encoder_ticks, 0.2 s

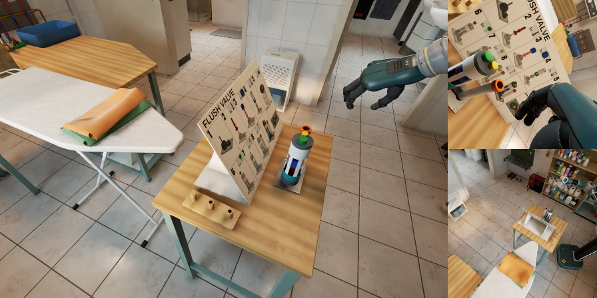R joints 114 72 -103 80 122 -67 -74, 581 -385 272, 36 -12 -92, 32 95 0, 40, tips 15 19 124, 23 74 125, 6 74 125, -10 40 66, -22 39 60. Torso joints 670. Base. Head -3 45. Camera 134 -10 575, 71 -3 -70, -5 -100 0
3349,2868,873,2959,3431,1285,1205,40,15,19,124,23,74,125,6,74,125,-10,40,66,-22,39,60,670,0,0,2048,2015,2556

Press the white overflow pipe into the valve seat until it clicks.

3350,2869,876,2955,3429,1279,1203,40,15,19,124,23,74,126,6,74,125,-10,40,66,-21,39,60,670,0,0,2048,2017,2556
